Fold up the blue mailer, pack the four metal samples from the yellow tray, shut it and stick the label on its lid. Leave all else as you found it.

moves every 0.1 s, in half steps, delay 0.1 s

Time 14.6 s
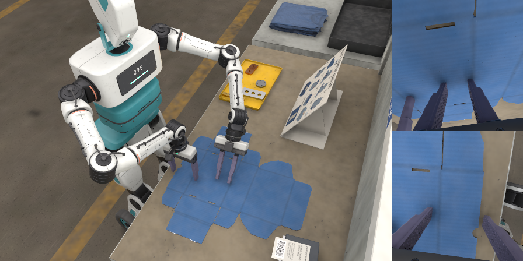C547 R469797465504600497413505549100e412716416 L509795454474578443591500458039e522721564

hold
R509504496
R517502492
R520502489
R516502490
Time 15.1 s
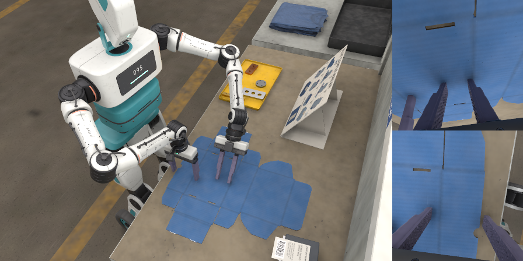C547 R471797465503600498413504549101e413716417 L509795454474578443591500458039e522722564

hold
R511500493501502496500
R511498493510502489500
R511494493519500483500
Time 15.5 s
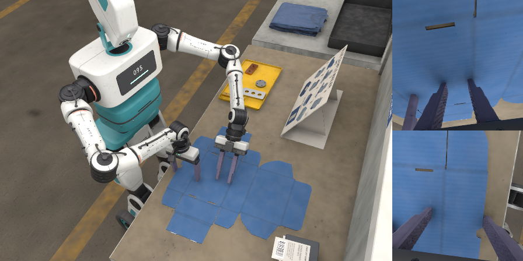C547 R471797464504600500413503549101e411716416 L509795454474578443591500458039e522722564

R511492493523502478500
R509490496525500477500
R512488499517488484500e457496484
R517486502505480488500
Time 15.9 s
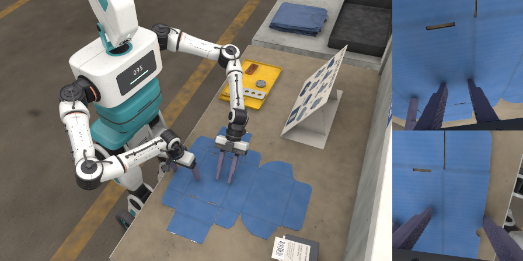C547 R471796464517597518413506549101e399718411 L509795453474578443591500459039e523722564

R516480498499486488500
R514472490494498483500
R506468492493504481500
R510464491493506481500
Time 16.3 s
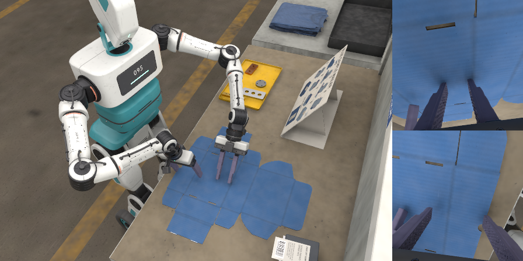C547 R474790464527595516411518542100e395715409 L509795453474578443591500459039e523722564

R514464490494504485500
R520468489496502491500
R526474488500500500500
R530480487501500506500
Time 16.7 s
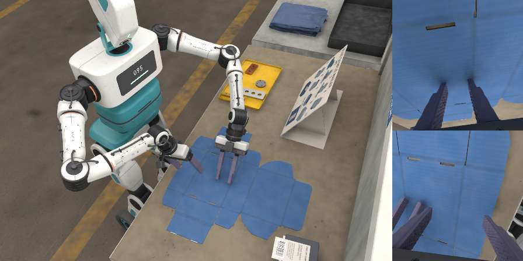C547 R477783462535593513414526543100e394713409 L509795453474578443591500459039e523722564

R535486483503502512500
R538490480504502516500
R543496481506500517500
R546504479506498515500
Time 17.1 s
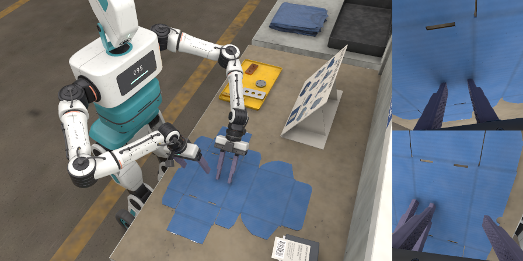C547 R486780458524596516412515545100e404711412 L509795453474578443591500459039e523722564

R548510478505498511500
R548516478504498509500
R546524479e540504521
R540528480
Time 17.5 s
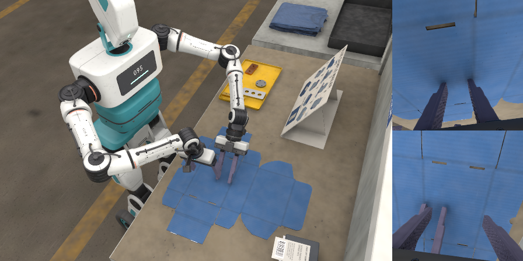C547 R496783454517597519410507543100e414712416 L509795453474578443591500459039e523722564

R535532483500500500500
R532536486
R524534488
R516528490
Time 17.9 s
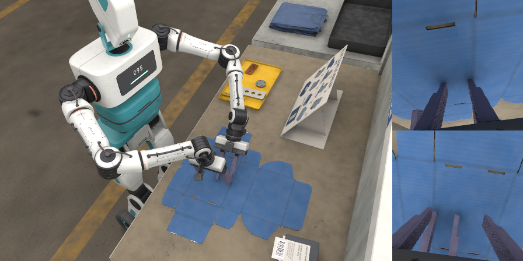C547 R502790451516597520410506543100e419715420 L509795453474578443591500459039e523722564

hold
R500498498
R485474506
R470456513
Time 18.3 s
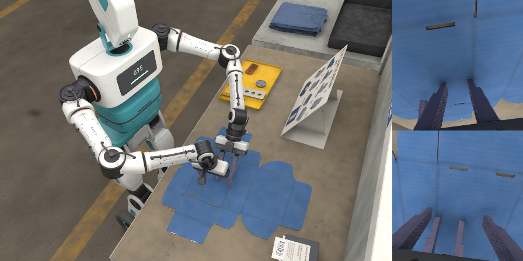C547 R502789451517597519410507543100e418715420 L509795453474578443591500459039e523722564

R457456519
R449462520500500500500
R445470521497502495500e452478472
R448476523496502491500e448480473
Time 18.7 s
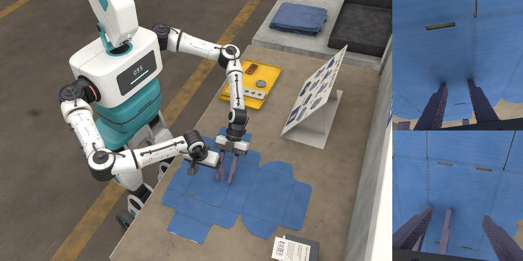C547 R493781455518597518411509544100e409710414 L509795453474578443591500459039e523721564

R461474518500500500500e479482489
R474470512503498512500
R486470510501498512500
R489476505498498507500
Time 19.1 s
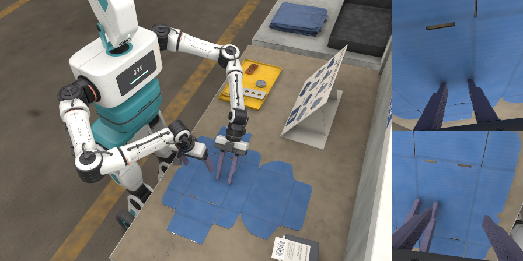C547 R484774459517597517410508544100e407706412 L509795453474578443591500459039e523722564

R494486501
hold
hold
hold
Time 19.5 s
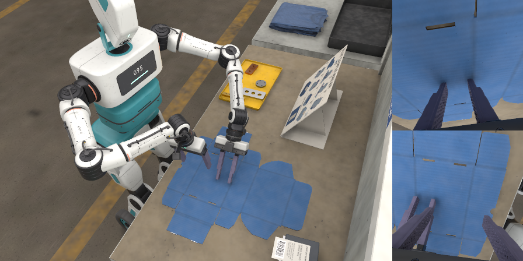C547 R483771460516597516410508543100e407705412 L509795453474578443591500459039e523722564

hold
hold
R503504497
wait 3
R479524507495504505500
